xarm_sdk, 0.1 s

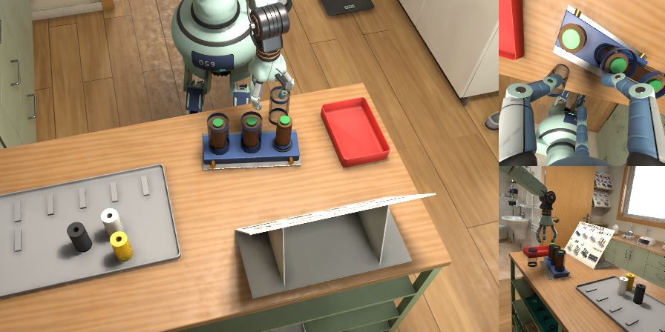R 413 206 184, 0 0 -100, 12 -99 0, 66, tips 0 -41 147, 36 20 147, -35 21 146. Base. Camera 1392 249 1276, -56 -5 -83, -10 99 1
arm.set_servo_cartesian([413.1, 205.8, 184.1, -179.8, 0.1, 6.9])
arm.set_gripper_position(397)
arm.move_thumb(0.0, -41.3, 146.7)
arm.move_index(35.8, 20.4, 146.6)
arm.move_middle(-35.5, 20.7, 146.4)
base.move(0.0, 0.0, 0.0)

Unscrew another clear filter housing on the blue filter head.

arm.set_servo_cartesian([440.7, 191.9, 188.7, -179.9, -0.4, -19.5])
arm.set_gripper_position(399)
arm.move_thumb(0.0, -41.9, 146.7)
arm.move_index(36.0, 20.4, 146.6)
arm.move_middle(-35.2, 20.6, 146.4)
